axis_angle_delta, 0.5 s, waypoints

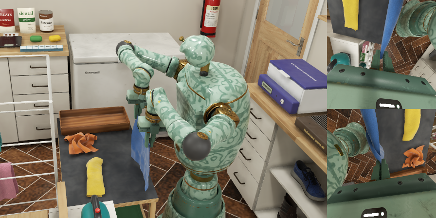R 351 -40 246, 8 0 -100, 100 1 8, 3. L 352 183 247, 8 0 -100, -100 0 -8, 10. Base. Camera 712 1371 1132, -28 -82 -50, -96 28 8

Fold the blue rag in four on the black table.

right position: 1.5 -0.1 -1.9; rotation: -0.33 0.92 0.20 0.7; gripper: 0.1
left position: 1.5 0.1 -1.4; rotation: 0.11 0.97 0.21 0.5; gripper: 0.7
base: 0.0 0.0 0.0
